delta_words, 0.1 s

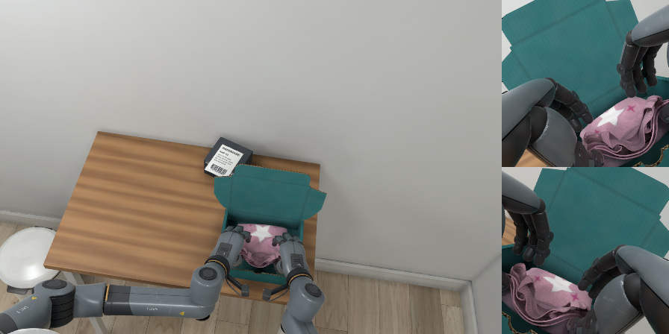R 170 1246 614, -19 87 45, 5 -45 89, 36, tips 17 20 123, 26 73 124, 6 73 124, -15 73 121. L 72 1247 627, 30 88 37, -18 43 -88, 37, tips 17 -20 124, 26 -73 125, 6 -73 125, -15 -73 121. Base. Camera 1323, 6 81 59, 100 -8 0

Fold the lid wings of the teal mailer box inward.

R left 1 up 6 near 8 tipaway 0 close 1t500500500i500499500m500500500r500500500 L left 1 up 6 near 8 tipaway 0 close 1t500500500i500500500m500500500r500500500 B500500500
